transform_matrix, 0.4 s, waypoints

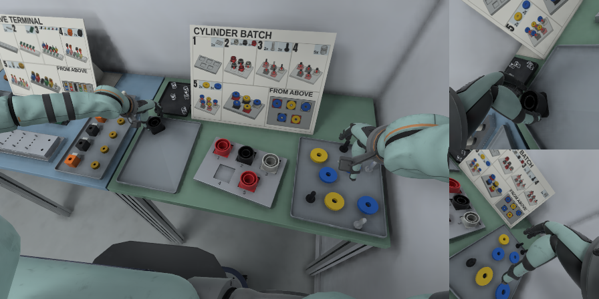R 370 -398 204, 0 0 -100, 100 0 0, 81, tips 13 -10 103, 20 89 104, 5 90 105. L 577 149 39, 0 0 -100, -92 39 0, 53, tips 13 -7 104, 17 -72 106, 3 -73 105. Base. Camera 74 -198 661, 54 12 -83, 11 -99 -8
right matrix: 0.000 1.000 -0.002 0.370 1.000 0.000 0.002 -0.398 0.003 -0.002 -1.000 0.204; gripper: 0.081; thumb: 0.013 -0.010 0.103; index: 0.020 0.089 0.104; middle: 0.005 0.090 0.105
left matrix: -0.389 -0.921 0.000 0.577 -0.921 0.389 0.000 0.149 0.000 0.000 -1.000 0.039; gripper: 0.053; thumb: 0.013 -0.007 0.104; index: 0.017 -0.072 0.106; middle: 0.003 -0.073 0.105
base: 0.000 0.000 0.000

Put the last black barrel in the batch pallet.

right matrix: 0.000 1.000 -0.001 0.369 1.000 0.000 0.002 -0.397 0.002 -0.001 -1.000 0.204
left matrix: -0.389 -0.921 0.002 0.577 -0.921 0.389 0.000 0.149 -0.001 -0.002 -1.000 0.029; gripper: 0.030; thumb: 0.013 -0.019 0.104; index: 0.017 -0.065 0.106; middle: 0.004 -0.066 0.105
